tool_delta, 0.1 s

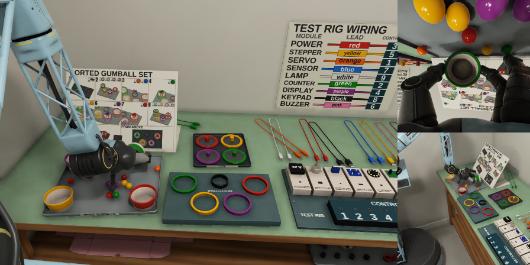R -223 622 816, 14 56 82, -98 -3 18, 70, tips 0 -50 176, 30 95 176, 0 43 178, -30 95 176. Camera 679, 1 54 84, 100 -1 0

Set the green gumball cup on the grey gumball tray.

R496499499500508500485t500510499i500500500m500485497r500500500
